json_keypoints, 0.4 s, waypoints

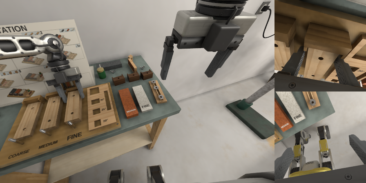R 310 -150 225, 0 0 -100, 0 -100 0, 110. L 411 243 41, -44 -12 -89, 27 -96 0, 57. Base. Head -5 48. Camera 119 -7 382, 66 -6 -75, -9 -100 0
{"right": {"points": [310.2, -150.1, 345.1, 310.5, -84.8, 225.2, 310.2, -214.8, 224.9]}, "left": {"points": [464.0, 257.2, 147.6, 421.3, 205.3, 40.9, 400.7, 279.8, 40.9]}, "base": [0.0, 0.0, 0.000], "head": [-0.086, 0.843]}

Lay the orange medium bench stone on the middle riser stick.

{"right": {"points": [302.9, -171.1, 345.0, 303.0, -106.1, 225.1, 302.8, -236.1, 225.0]}, "left": {"points": [458.7, 216.5, 187.3, 416.1, 164.7, 80.8, 395.7, 238.2, 80.5]}}
